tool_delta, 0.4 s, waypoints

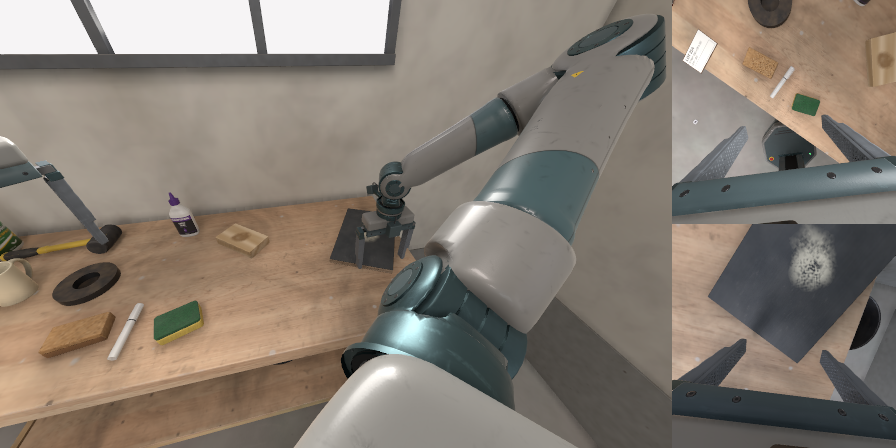R 135 496 471, 0 100 0, 96 0 29, 128. L -447 253 234, 0 100 0, 54 0 84, 128. Camera 543, 0 61 79, 100 0 0

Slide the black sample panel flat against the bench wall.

R498500517500499501500 L500500500500500500500
